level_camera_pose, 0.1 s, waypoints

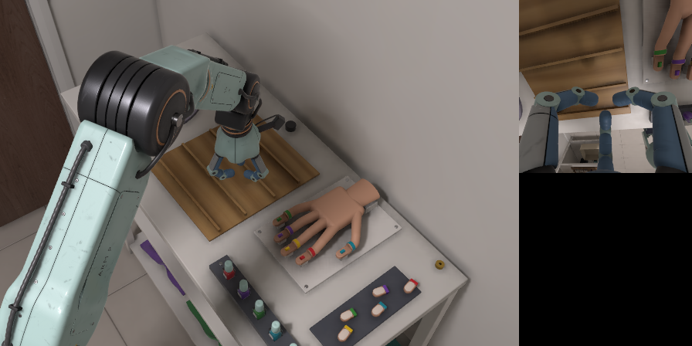R -37 923 767, 2 100 9, -7 9 -99, 24, tips 0 -20 133, 17 10 133, -17 10 132. Base. Camera 1829, 0 77 64, 100 0 0
R491731442502600509493509401024t500500500i500500500m500500500 B500500500

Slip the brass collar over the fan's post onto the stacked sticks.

R508732434504599509534508406023t500501500i499499500
